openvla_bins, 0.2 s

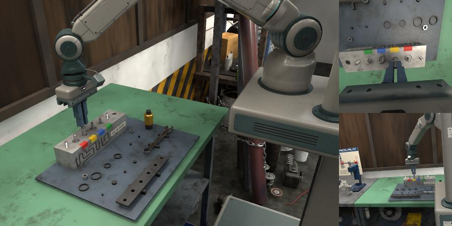R -252 23 877, 1 88 47, -45 43 -78, 6. Base. Camera 556, 0 -88 -47

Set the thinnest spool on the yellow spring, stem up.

129 134 131 128 128 128 0 128 128 128
